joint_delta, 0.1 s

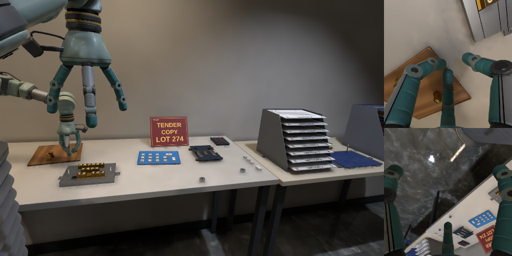R joints 120 35 -82 100 -114 140 108, 420 -165 411, 0 0 -100, 0 100 0, 142, tips 0 -82 147, 71 41 147, -71 41 147. L joints 48 90 -63 116 -122 90 -96, 326 480 71, 0 -3 -100, -10 -99 3, 23, tips 0 34 147, 10 -6 147, -10 -6 147. Torso joints 410. Base. Camera 415 -653 519, 42 86 -29, 90 -43 6

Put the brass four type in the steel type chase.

R500500500500500500500500 L465623440514578363475499t500500500i500499500m500499500
